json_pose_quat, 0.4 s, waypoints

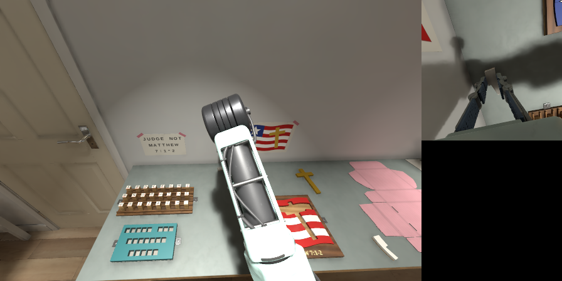R 615 49 866, 1 -1 -100, -100 -7 -1, 27. Base. Camera 7 135 1491, 80 0 -60, 0 -100 0
{"arm": {"position": [0.615, 0.049, 0.866], "rotation": [0.002, 0.732, -0.682, 0.006], "gripper": 0.027}, "base": [0.000, 0.000, 0.000]}

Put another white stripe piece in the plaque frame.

{"arm": {"position": [0.565, -0.001, 0.876], "rotation": [0.005, 0.896, -0.443, 0.002], "gripper": 0.017}, "base": [0.000, 0.001, 0.000]}
